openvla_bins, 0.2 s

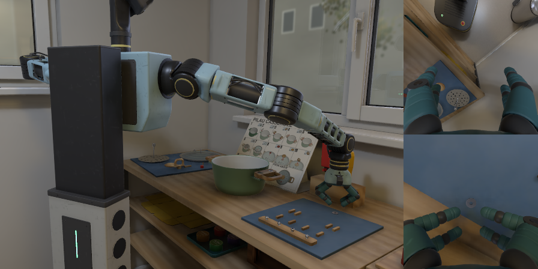R 457 245 1124, -1 99 17, -95 -6 31, 28, tips 19 -22 109, 19 22 109, -19 22 109, -19 -22 109. L -390 -86 1454, -2 99 16, -99 -4 12, 112, tips 19 66 131, 19 -66 131, -19 -66 131, -19 66 131. Base. Camera 446, 1 -99 -16

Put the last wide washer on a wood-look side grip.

129 136 129 128 128 128 63 128 128 128 128 128 128 128 128 128 128 128 128 128 128 128 128 128 128 255 128 128 128 128 128 128 128 128 128 128 128 128 128 128 128
